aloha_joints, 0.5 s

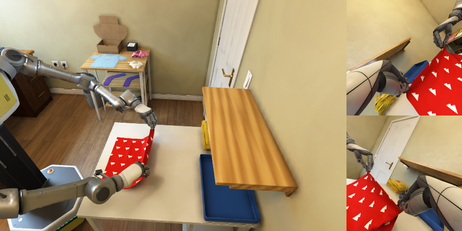R joints 62 49 -85 72 52 10 40, 831 -174 924, 34 47 -82, 70 45 55, 0, tips 18 48 133, 26 55 136, 6 52 136, -11 47 129. L joints 45 36 -48 79 40 -19 17, 832 128 924, 46 -32 -83, -68 48 -56, 0, tips 19 -55 133, 28 -63 138, 8 -55 138, -11 -52 131. Torso joints 756. Base. Camera 960 -654 1697, 0 76 -65, 100 4 4
[0.782, 0.624, -0.833, 1.378, 0.693, -0.324, 0.298, 0.00, 0.019, -0.055, 0.133, 0.028, -0.063, 0.138, 0.008, -0.055, 0.138, -0.011, -0.052, 0.131, 1.085, 0.849, -1.486, 1.260, 0.908, 0.182, 0.705, 0.00, 0.018, 0.048, 0.133, 0.026, 0.055, 0.136, 0.006, 0.052, 0.136, -0.011, 0.047, 0.129, 0.756, 0.000, 0.000, 0.000]

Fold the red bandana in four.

[0.908, 0.593, -0.993, 1.158, 0.903, -0.177, 0.199, 0.00, 0.023, -0.088, 0.112, 0.019, -0.032, 0.124, 0.005, -0.039, 0.128, -0.011, -0.052, 0.131, 1.190, 0.706, -1.751, 0.955, 0.930, 0.390, 0.872, 0.00, 0.023, 0.083, 0.113, 0.018, 0.029, 0.123, 0.005, 0.038, 0.128, -0.011, 0.047, 0.129, 0.756, 0.000, 0.000, 0.000]
